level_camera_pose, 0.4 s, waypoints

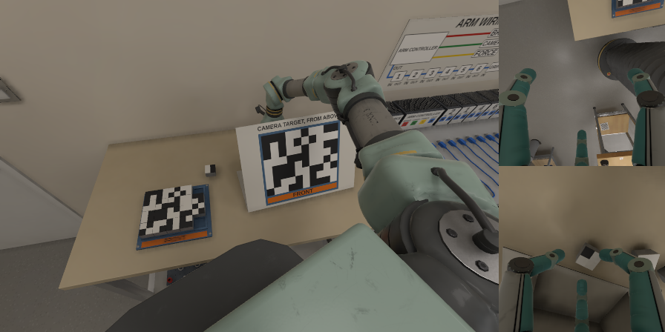R 90 602 626, 0 100 0, 99 0 13, 60, tips 0 -38 146, 33 19 147, -33 19 146. L -498 262 6, 0 100 0, 86 0 52, 142, tips 0 82 147, 71 -41 147, -71 -41 147. Base. Head -31 50. Camera 670, 0 77 64, 100 0 0
R522651406500600500599500513060t500500500i500500500m500500500 L376566252500600500586500552142t500500500i500500500m500500500 B500500500 E500500

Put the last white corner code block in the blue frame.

R522657407500600500599500513060i501500500
